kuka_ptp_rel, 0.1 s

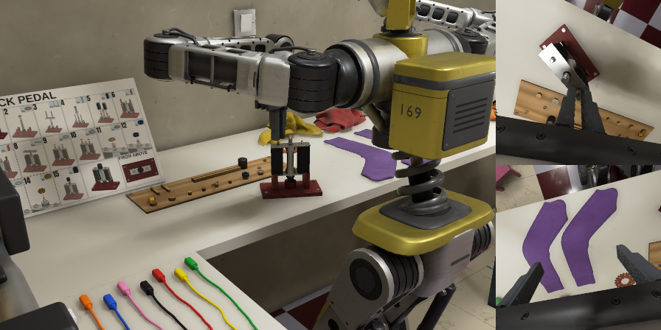R joints 100 78 -78 132 -74 105 -124, 300 -291 1052, 0 0 -100, 0 100 0, 110. L joints 97 33 -93 125 95 -87 101, 322 82 974, 0 0 -100, -17 99 0, 10. Torso joints 411. Base. Camera -619 805 1347, 78 -52 -36, -57 -82 -3

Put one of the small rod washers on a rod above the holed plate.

L: PTP_REL {A1 -0.28, A2 -0.07, A3 -0.24, A4 0.06, A5 -0.42, A6 0.21, A7 0.13}
L: GRIP(7.7)
